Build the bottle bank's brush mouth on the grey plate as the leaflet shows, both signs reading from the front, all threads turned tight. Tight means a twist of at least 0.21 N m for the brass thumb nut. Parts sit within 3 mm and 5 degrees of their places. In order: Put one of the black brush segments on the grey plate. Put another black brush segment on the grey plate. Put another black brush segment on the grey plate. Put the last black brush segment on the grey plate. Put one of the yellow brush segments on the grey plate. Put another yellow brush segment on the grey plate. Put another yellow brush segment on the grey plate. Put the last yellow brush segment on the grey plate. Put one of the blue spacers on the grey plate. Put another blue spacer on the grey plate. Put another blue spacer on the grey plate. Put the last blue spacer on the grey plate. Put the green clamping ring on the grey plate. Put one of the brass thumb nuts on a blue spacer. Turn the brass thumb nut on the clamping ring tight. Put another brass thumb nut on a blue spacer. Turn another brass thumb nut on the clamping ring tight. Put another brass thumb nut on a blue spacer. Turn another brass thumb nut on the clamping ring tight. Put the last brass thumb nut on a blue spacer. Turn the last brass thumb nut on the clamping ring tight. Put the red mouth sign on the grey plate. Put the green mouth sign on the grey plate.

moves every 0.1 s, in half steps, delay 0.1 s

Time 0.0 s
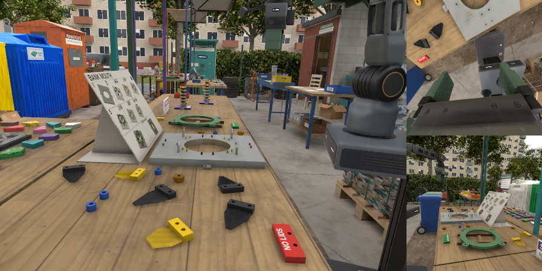C515 R551487451501600500532499595094e634429468

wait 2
R500502500e500490500
Re497480500
Re497472500
Re496468498
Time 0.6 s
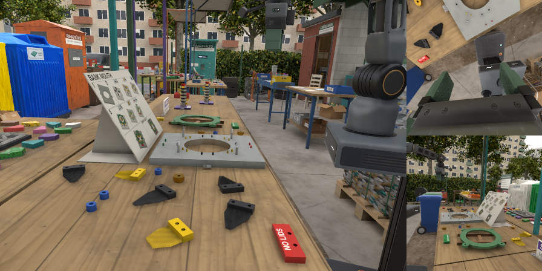C515 R551487451501600500532499595094e634426467

Re494466500
Re493466498
R500500500e494470500
R500498500e494474500
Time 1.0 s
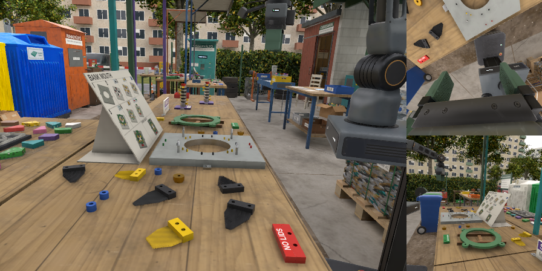C515 R551487451501600500532499595094e632418467

R500498500e496482498
hold
hold
R499502498500496500476
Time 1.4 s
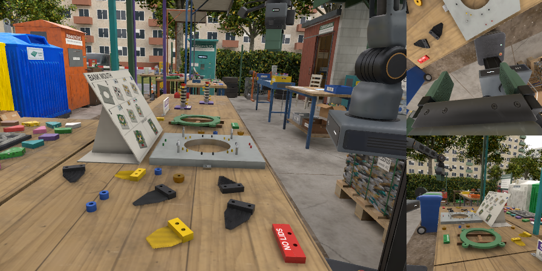C515 R551487451501600500532499595094e632416467

R496506495500490500500
R490518485500476500500
R484530472500458500500
R474550457500438500500
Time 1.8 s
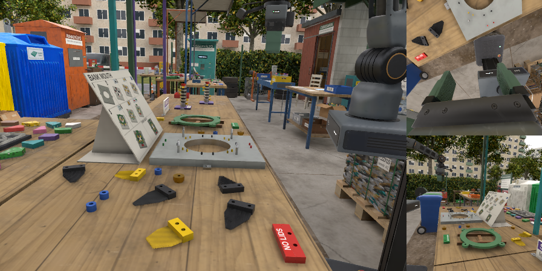C515 R549491447501600500513499599071e628417466

R465568443500424500500
R457588431500416500500
R452604422501412502500
R450616419500410503500
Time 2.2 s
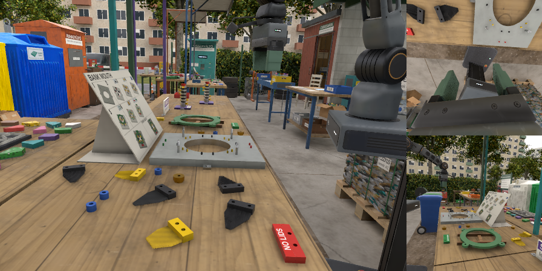C515 R542507435501600501460499592070e612423458

R451624418498410501500
R451628418500412500500
R450626419500412500500
R453620424498412501500
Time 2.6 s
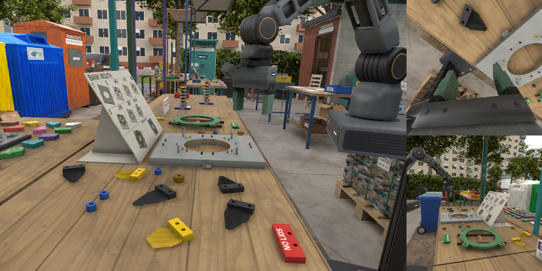C515 R531534417501600502411500546070e593439445

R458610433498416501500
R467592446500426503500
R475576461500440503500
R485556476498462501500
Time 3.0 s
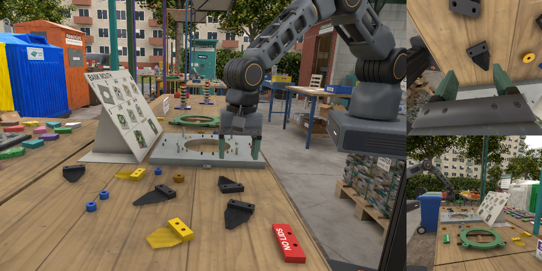C515 R523559402500600501401500483070e582458435

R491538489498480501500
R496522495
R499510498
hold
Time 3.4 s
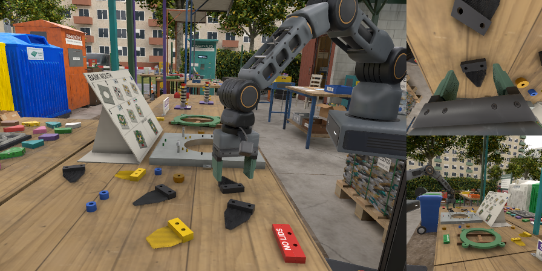C515 R521565401499600501403500474070e581463434

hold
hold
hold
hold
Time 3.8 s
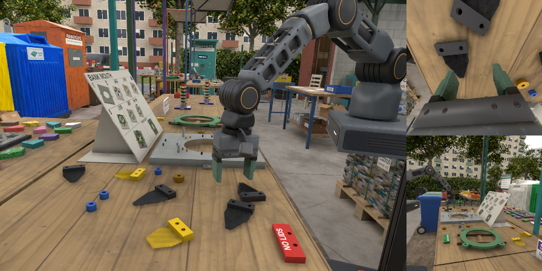C515 R521565401499600501403499474070e581463434

hold
R503494497
R508488494500502500500
R523490483500506500500
